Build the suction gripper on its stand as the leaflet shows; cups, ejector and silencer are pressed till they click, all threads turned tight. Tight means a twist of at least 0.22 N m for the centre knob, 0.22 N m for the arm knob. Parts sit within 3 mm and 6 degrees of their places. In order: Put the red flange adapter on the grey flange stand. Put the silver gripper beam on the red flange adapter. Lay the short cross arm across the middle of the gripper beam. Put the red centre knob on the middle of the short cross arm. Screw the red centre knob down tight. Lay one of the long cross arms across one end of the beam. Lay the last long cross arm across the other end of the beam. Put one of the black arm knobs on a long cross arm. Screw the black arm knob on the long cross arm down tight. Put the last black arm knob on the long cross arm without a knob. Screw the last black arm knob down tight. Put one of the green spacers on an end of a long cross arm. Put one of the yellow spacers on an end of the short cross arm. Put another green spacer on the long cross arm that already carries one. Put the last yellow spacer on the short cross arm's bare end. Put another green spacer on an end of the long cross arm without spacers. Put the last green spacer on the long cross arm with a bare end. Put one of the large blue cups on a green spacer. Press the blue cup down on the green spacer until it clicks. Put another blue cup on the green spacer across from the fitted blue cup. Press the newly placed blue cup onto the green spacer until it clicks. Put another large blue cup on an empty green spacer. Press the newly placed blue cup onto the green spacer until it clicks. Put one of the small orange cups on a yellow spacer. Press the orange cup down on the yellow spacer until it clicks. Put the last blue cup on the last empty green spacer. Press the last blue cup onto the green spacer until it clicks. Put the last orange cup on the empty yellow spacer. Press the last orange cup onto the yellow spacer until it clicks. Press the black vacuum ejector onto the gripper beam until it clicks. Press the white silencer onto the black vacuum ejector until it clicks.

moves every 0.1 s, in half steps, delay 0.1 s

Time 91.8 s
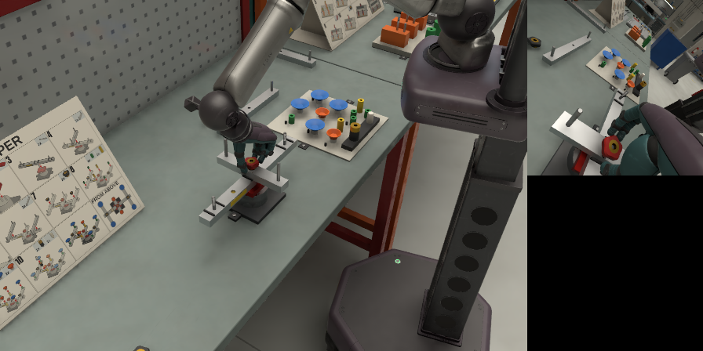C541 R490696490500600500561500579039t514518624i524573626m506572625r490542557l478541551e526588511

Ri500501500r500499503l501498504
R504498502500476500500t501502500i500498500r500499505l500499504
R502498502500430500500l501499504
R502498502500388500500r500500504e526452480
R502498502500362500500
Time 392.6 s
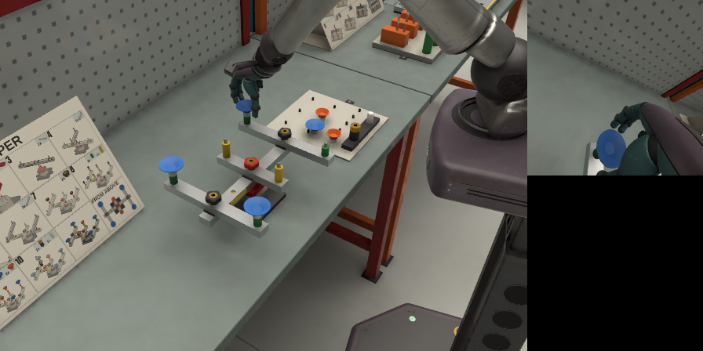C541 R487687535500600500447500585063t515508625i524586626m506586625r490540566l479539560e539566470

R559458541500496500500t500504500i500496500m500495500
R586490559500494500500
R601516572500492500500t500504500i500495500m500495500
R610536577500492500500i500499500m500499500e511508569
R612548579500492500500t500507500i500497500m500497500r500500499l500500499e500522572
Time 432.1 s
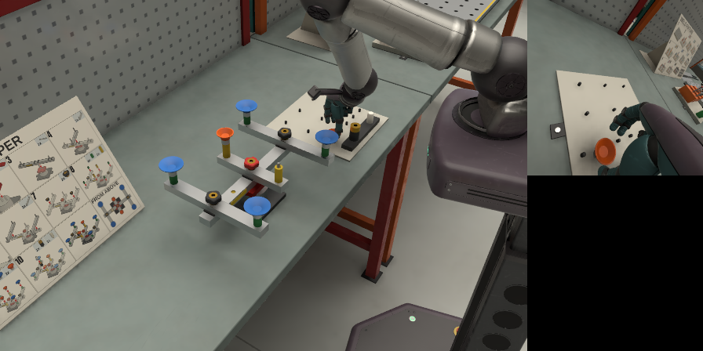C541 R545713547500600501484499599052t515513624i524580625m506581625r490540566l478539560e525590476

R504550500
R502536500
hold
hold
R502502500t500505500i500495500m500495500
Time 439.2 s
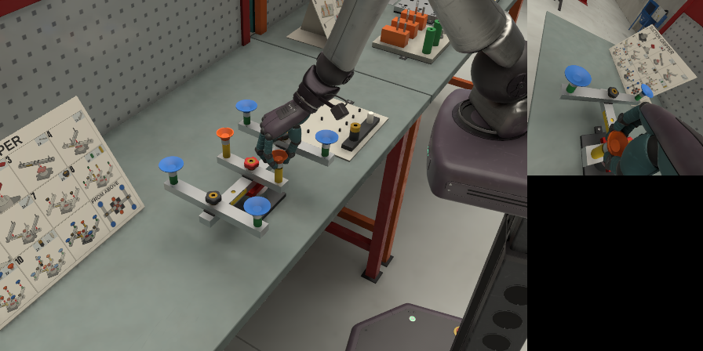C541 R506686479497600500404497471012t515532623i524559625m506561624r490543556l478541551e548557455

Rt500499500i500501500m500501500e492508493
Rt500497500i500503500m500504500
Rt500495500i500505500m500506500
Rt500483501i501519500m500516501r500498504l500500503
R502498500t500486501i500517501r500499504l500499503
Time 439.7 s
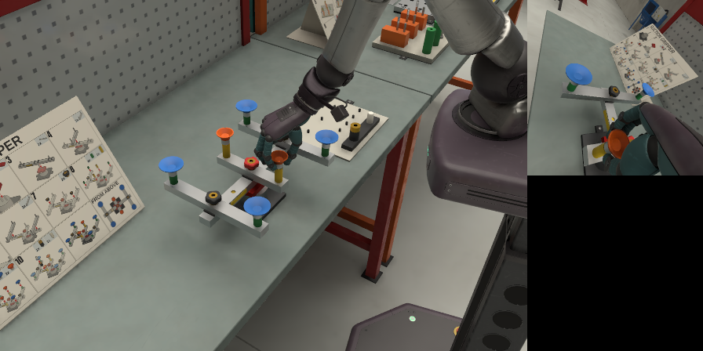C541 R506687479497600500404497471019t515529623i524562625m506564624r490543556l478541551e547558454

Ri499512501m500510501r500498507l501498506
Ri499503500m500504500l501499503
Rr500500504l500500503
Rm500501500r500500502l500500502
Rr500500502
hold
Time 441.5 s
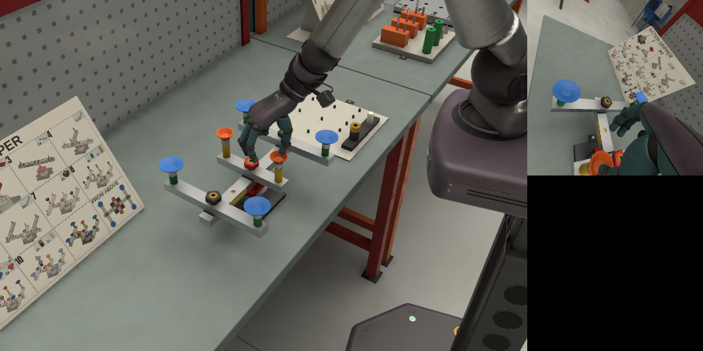C541 R499679477500600500404500471048t515515624i524579625m506579625r490541566l478539560e555552453

R496518500
R498520500
R500524500
R502522498
R504522498
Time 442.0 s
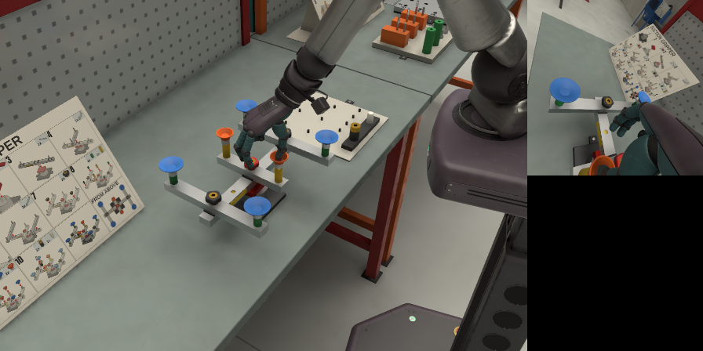C541 R498682476500600500404501471050t515514624i524579625m506579625r490541566l478539560e551555453

R508520501
R508518505t500501501e485516493
R506518506
R504514506
R504498504
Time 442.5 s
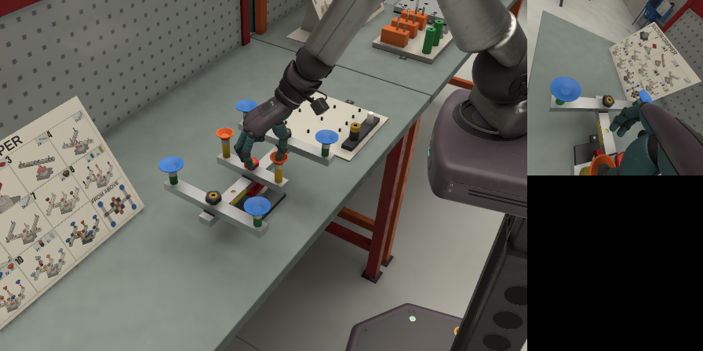C541 R498682476502600501404502471048t516515624i524579625m506579625r490541566l478539560e550555452

R506482500
R516472503500500504500t498500501
R530466506
R543478513t499500500
R549496516t500506499i500495500m500495500
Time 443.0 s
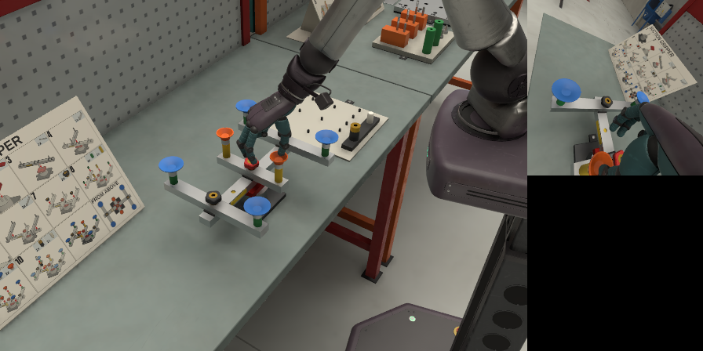C541 R500679477500600501404501471048t514515625i524579625m506579625r490541566l478539560e554553453

R539522513
R525538508t501505500i500495500m500495500
R514534505t501503500i500495500m500495500
Rt500498500i500495500m500495500
R504508500t500498500i500495500m500495500
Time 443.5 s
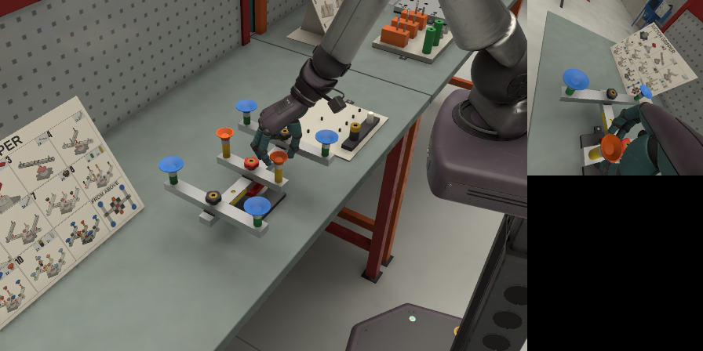C541 R506683479500600501404500471036t515521624i524572625m506572625r490541566l478539560e552554454

Ri500495500m500495500
Ri500495500m500495500
Ri500495500m501500500
Rt500503500i499499500m500499500r500500499
R504498502t501508499i499498499m500497499r500500498l500501498
R504496502t501513498i499496498m499494498r500500497l501500497
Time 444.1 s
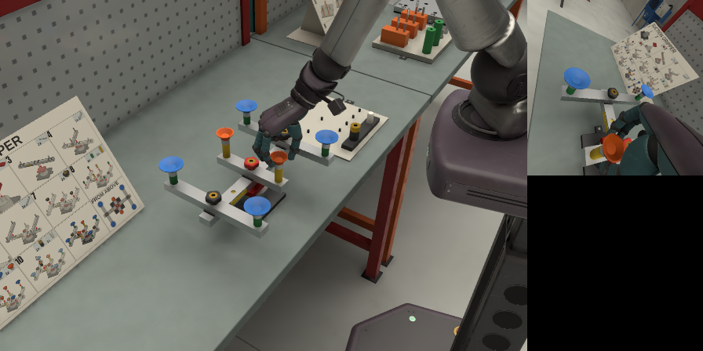C541 R506684478500600501404500471033t515519624i524566626m507568626r490541566l478539560e551555454

R504492502t501513497i499494498m500493497r500500497l501501497
Rt500510498i499493499m500493498r500500497l501501497
R502492502r500500497
Rt500510498i499492498m499492497r500500497l500500498
Rt500512498r500500497l500500498
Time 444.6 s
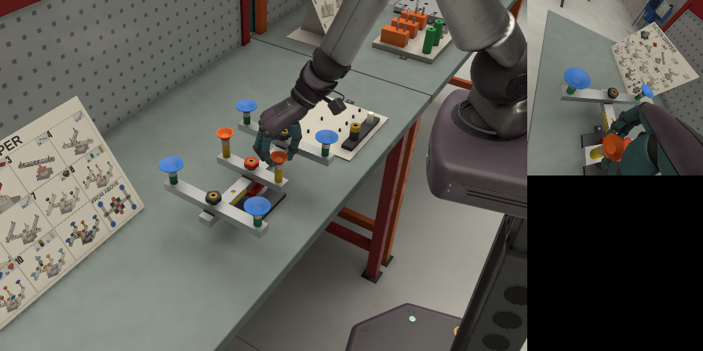C541 R506684479500600501404501471027t515524624i524566626m507566626r490541561l479540555e551554454

Rl500500498
Rm500492497r500501497l500501498
Rt500509498i499495499m500494498
Rt500503499i500498499m500498499r500500501l500500501
Rt500499500i500501500m500501500
Rt500497500i500503500m500503500
Rt500495500i500504500m500505500
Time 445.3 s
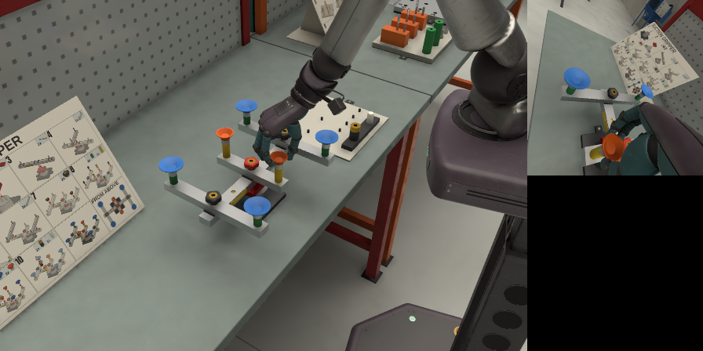C541 R506684479500600501404501471028t516523624i524567625m506567626r490541559l478540554e551554454

Rt500489500i499513500m500513499r500500502l500500502
Rt499490500i499513500m500513499r500499503l500500503
Rt500496500i499509500m500507500
Rt500501500i500501500r500499503
Rm500498500r500500502l500500502
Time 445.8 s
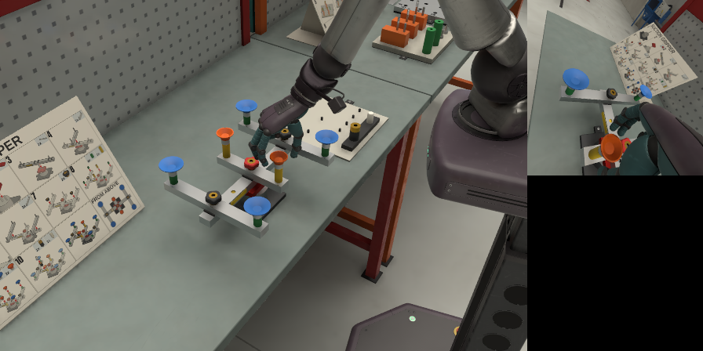C541 R506683479500600501404500471054t515512624i523581626m506581625r490540562l478540557e552554454

Rr500500502
Ri500499500
Rr500501502l501499501
Rl501499501
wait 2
R504472502
R509450509500502500500
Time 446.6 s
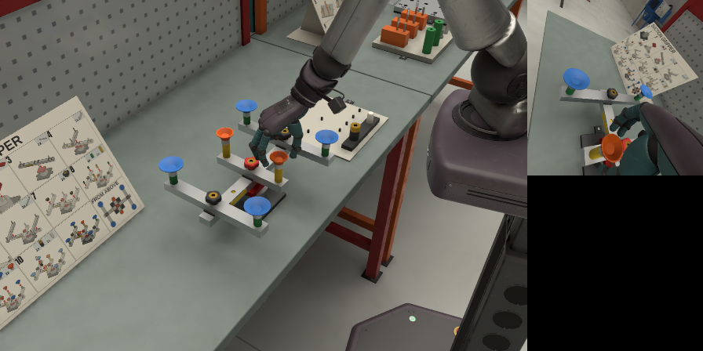C541 R506683479500600501404501471050t515514624i523579626m506579625r490540566l479539559e552554454

R528442532500510500500
R550452558500520500500t500504500i500496500m500496500e549464518
R568472584500528500500i500498500m500498500r500500499e530478524
R581490599500532500500i500496500m500496500r500499500e510492531
R586506605500534500500t500504499i500497499r500500499
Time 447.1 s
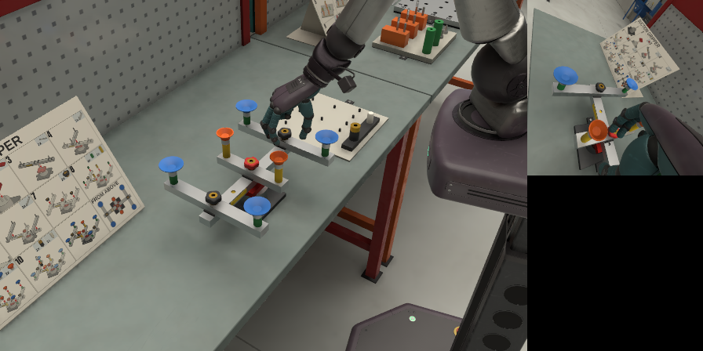C541 R511675486500600501402500479045t515517625i523577626m506577625r490540566l479539559e561547457

R590516607500536500500t499500500i500499500m501500500r499500500
R590522609500538500500t499500500m501500500r499500500
R588528609500538500500t500499500r500500501
R588532607500536500500m500499500
R588536605500536500500i500499500e448548576
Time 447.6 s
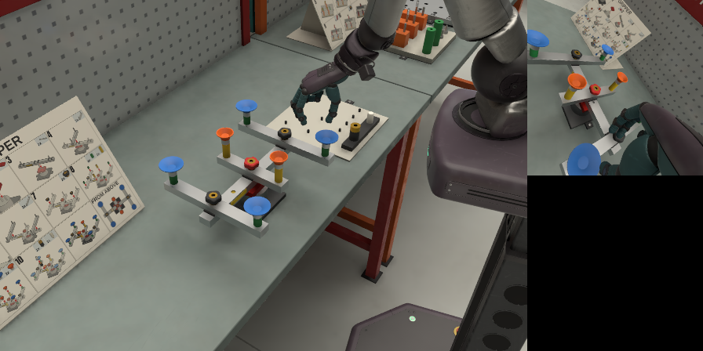C541 R528678507500600501400500503042t515519624i523576626m507576625r490540566l479539559e557550466

R588540605500536500500e449556584
R586544605502534500500e453564593
R584550603502534500500e458572601
R584556601502534500500
R581566597500534500500
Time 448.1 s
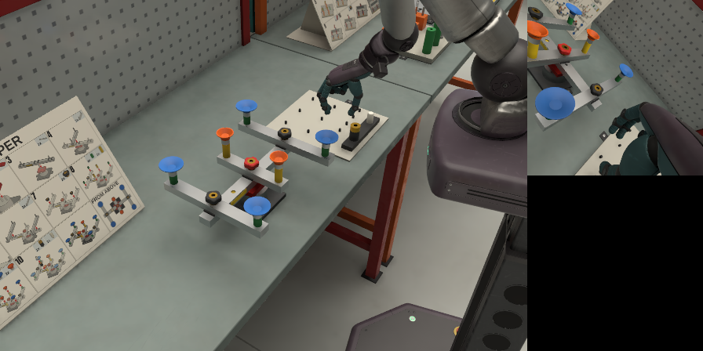C541 R546687529500600501404500529041t515519624i523575626m507575625r490540567l479539559e547560483

R575574590500530500500
R562582573500524500500
R546582552502518500500
R530562530502512500500
hold
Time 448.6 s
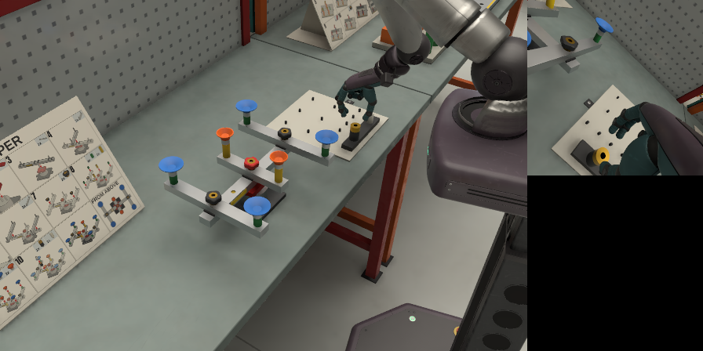C541 R558700544500600500411500545041t515519624i523575626m507575625r490540567l479539559e543577504

hold
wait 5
R500500498
hold
hold
R500498498
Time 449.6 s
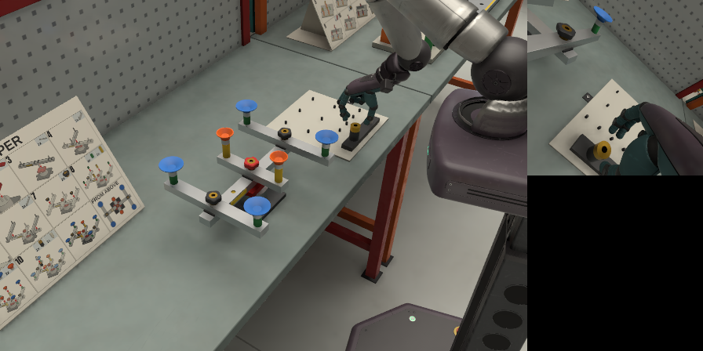C541 R559705546500600501412500547041t515519624i523575626m507575625r490540567l479539559e543582508

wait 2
R502518496
R502536496e489540515
R502548496e484552519
R502548498
R502534500
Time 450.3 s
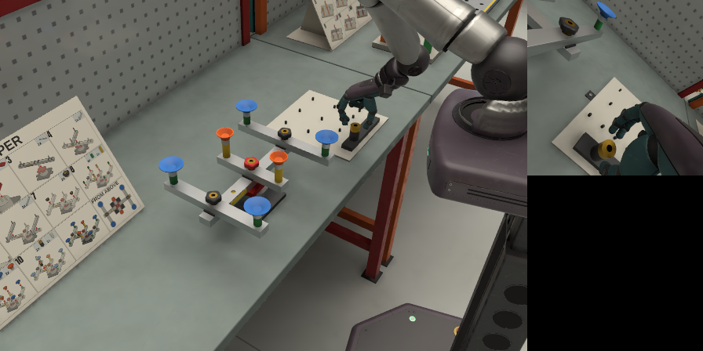C541 R559709545501600501412500547041t515519624i523575626m507575625r490540567l479539559e541586510

hold
R502506498
Rt500504500i500494500m500495500
hold
Rt500504500i500494500m500495500
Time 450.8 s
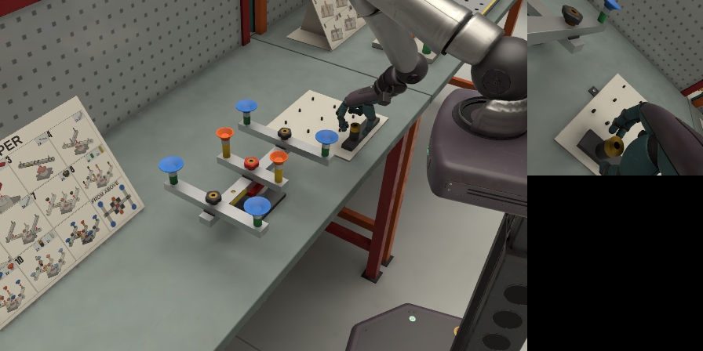C541 R559713545500600501412500547039t515519624i523573626m507574625r490540567l479539559e540591511

Rt500503500i500494500m500495500
Rt500503500i500494500m500495500
Rt500503500i500494500m500495500
Rt500504500i500494499m500495500
Rt500504500i500498499m500495500
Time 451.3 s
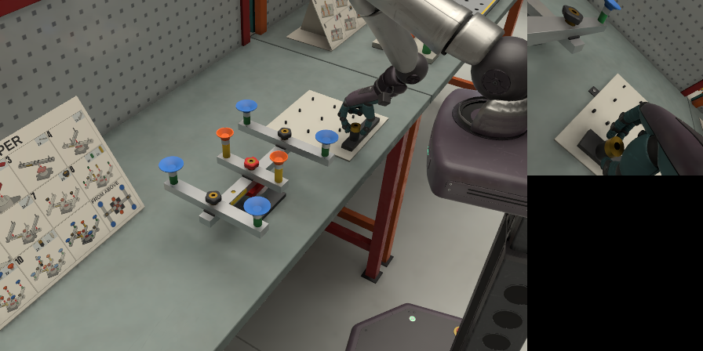C541 R559713545500600501412500547026t515524624i524564626m507566625r490540567l479539559e540591511

Rt500499500m500495500
Rt500504499i500497499m500498499r500500499
Rt501513497i499492498m499495497r500500497l500500498
Rt501520494i499490497m499493496l501500497
Rt501519495r500500497
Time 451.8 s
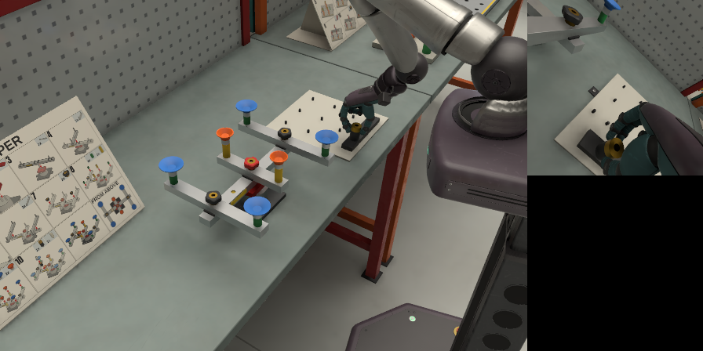C541 R559713545500600501412500547021t515526624i524561625m506562625r490540565l479539559e540591511

Rm500493497r500500497l501501497
Rm500492497r500500497
Rr500500497l500500498
Rr500500497l500500498
hold
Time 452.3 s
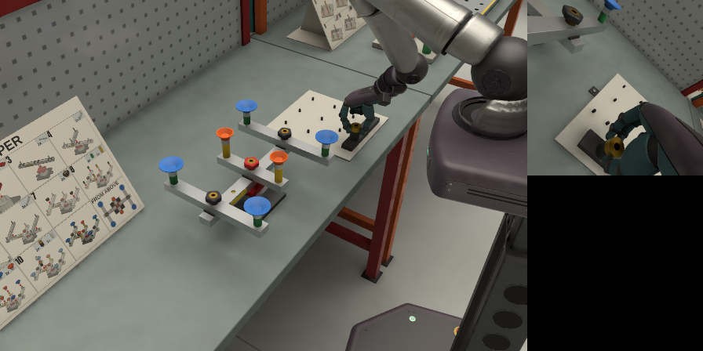C541 R559713545500600501412500547019t515527624i525561625m506562625r490540561l479540555e540591511

Ri498491497r500501497l500501498
R502492498
R500460498
R494422494r500501499l500501499
R480392478500496500500e518390427
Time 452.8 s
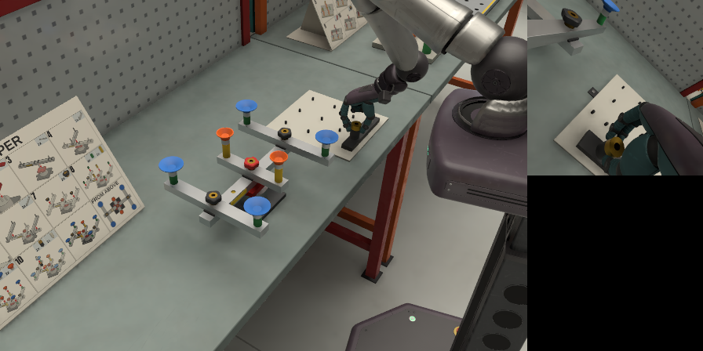C541 R559711545500600501412500547019t515527624i524561625m506562625r490541557l479541552e541589511

R459378461500494500500e522374395
R438384441500490500500r499501499l500500499
R423394428500488500500t502517495
R414406419498488500500r499501499
R407418412498486500500
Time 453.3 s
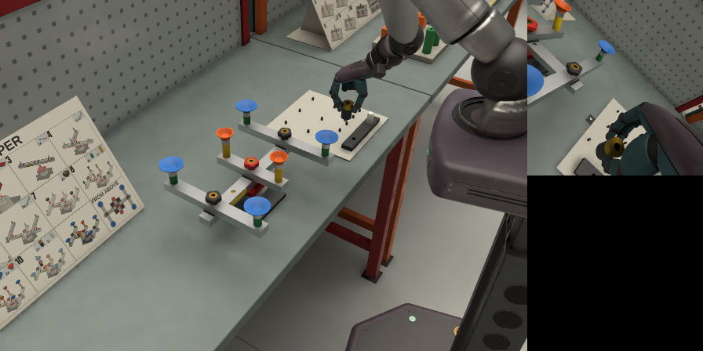C541 R549689536500600501410500543019t515527624i524561625m506562625r490542556l478542551e545566492

R403428408498486500500r500501500
R397436406500484498500e567430389
R395444404500484498500
R393450401500484500500
R391458401500484500500
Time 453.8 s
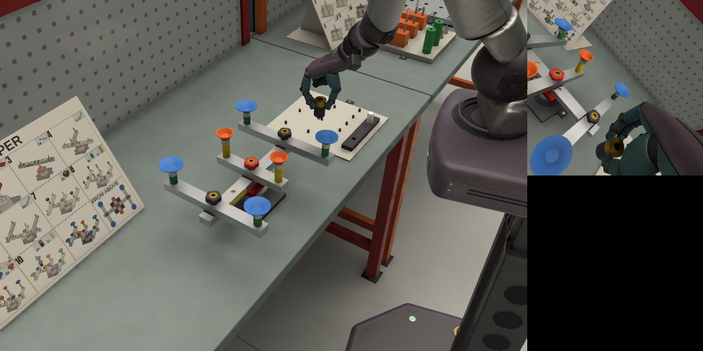C541 R529676518502600501406501533019t516527624i524561625m506561625r490543556l478542551e557550468

R390464399500484500500
R390472399500484500500
R388480397500484500500e509498463
R388492397500484500500e489508465
R388504397500484500500e473520466
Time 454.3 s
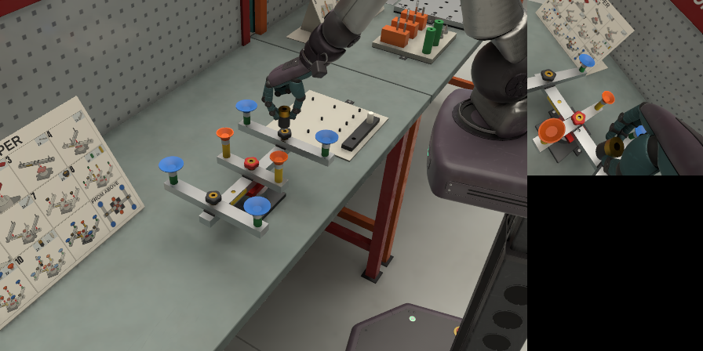C541 R509670501502600501403502524019t516527624i524561625m506561625r490543556l478542551e565545459

R390522399500484500500e452532466
R395540404500484500500e437546463
R406566414500486500500t501519495i498490497e418566449
R421590428500488500500t501521493i497489496m500491496e407584437
R446604452500492502500t502524493i497487496m499490496e405598428
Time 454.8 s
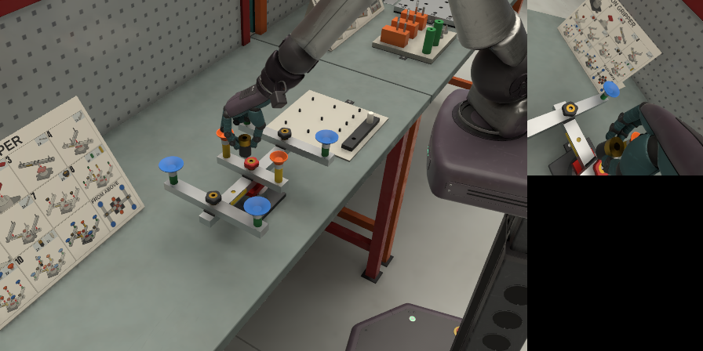C541 R485677480503600502401503513019t516528624i524561625m506562625r490543556l478542551e556551452

R470604472t502524491m499489495e417600431
R489576489e444576449
R496542498t502524492i498486495e468546471
Rt501520494i498487496m500490496e487520487
Rt501516496i498489497m500492497
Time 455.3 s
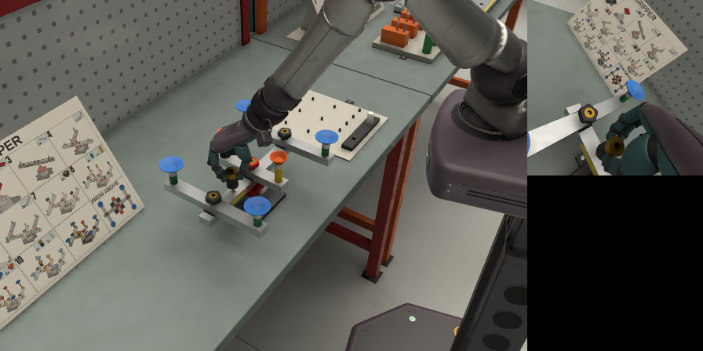C541 R479693475502600502401502510018t516528624i524561626m506562625r490543556l478542551e541567441

hold
Rt501517495i499490496
Rm500493497
hold
R504498502
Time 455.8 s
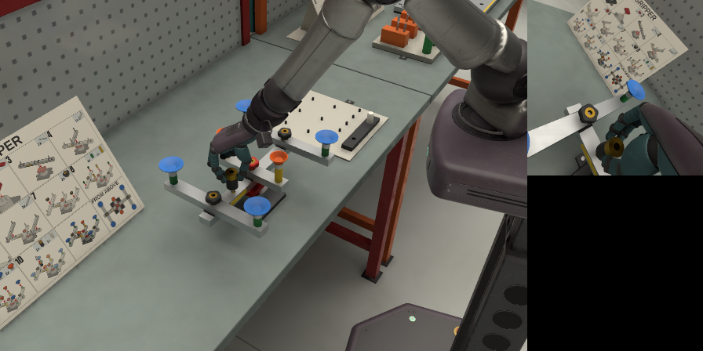C541 R479693475502600502401502510019t515527624i524561625m506561625r490543556l478542551e541568440

R506498502
hold
R504498502
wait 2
R504498502498500500500
R504500502496500500500
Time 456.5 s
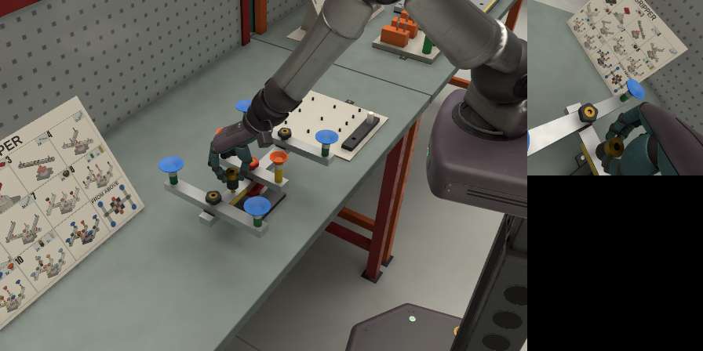C541 R480693475502600502401502510019t515527624i524561625m506561625r490543556l478542551e541568440

R504502502
R504508500496498500500
R504510500
R504512500
hold
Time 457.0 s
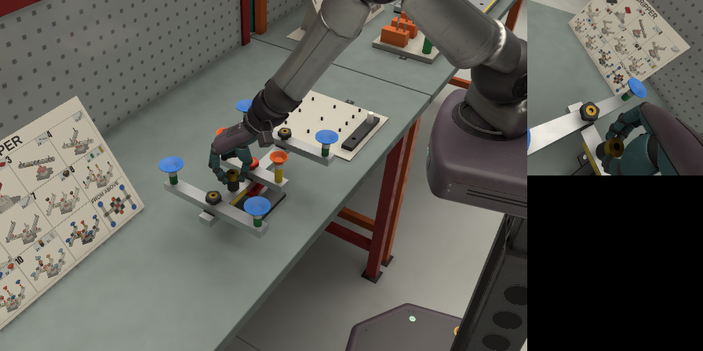C541 R480695475502600499400502509019t515527624i524561625m506561625r490543556l478542551e540568442

hold
hold
hold
R502506502t501521493i497489496m500491496
R502512502t502527491i497486495m500489495
R502516502t502528490m499488495
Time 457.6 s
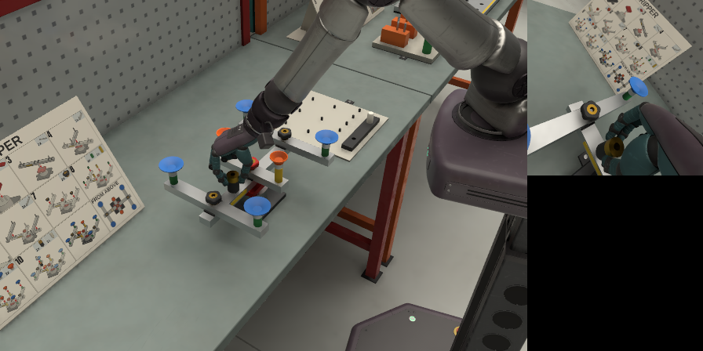C541 R480696475502600499400502509018t515527624i524561625m506561625r490543556l478542551e539570441

R502516502
R504516500
R504520502t503531487i497483493m500486493
R504526502t503534485i497481492m500485492
R504530502t504538483i496480492m499483492
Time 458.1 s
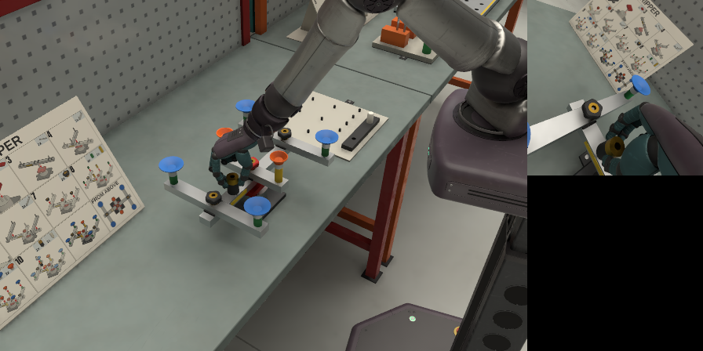C541 R480697475502600499400502509017t515528624i524560625m506561625r490543556l478542551e538572441

Rt504538483i496482492m499483492
hold
hold
hold
hold
